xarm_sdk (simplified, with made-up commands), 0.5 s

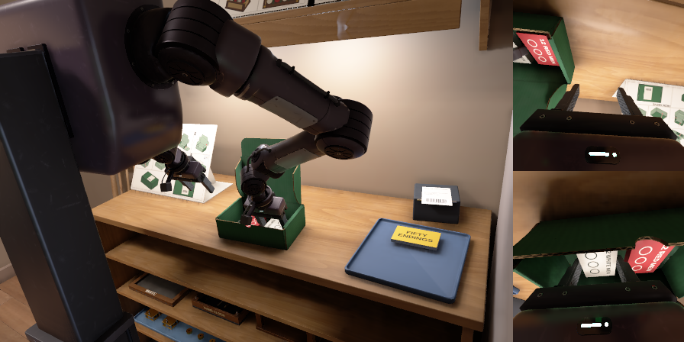R 456 -100 824, 42 1 -91, -3 100 0, 63. L 427 137 938, 57 2 -82, -3 100 0, 70. Base. Camera -371 -579 1368, 79 50 -35, 49 -86 -12
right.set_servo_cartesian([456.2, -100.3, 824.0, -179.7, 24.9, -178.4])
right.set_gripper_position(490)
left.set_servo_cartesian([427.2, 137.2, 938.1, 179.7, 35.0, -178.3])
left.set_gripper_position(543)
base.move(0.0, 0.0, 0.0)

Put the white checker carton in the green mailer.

right.set_servo_cartesian([457.1, -100.0, 824.3, -179.7, 24.9, -178.4])
right.set_gripper_position(606)
left.set_servo_cartesian([427.2, 137.2, 938.2, 179.7, 35.0, -178.3])
base.move(0.1, -0.1, 0.0)
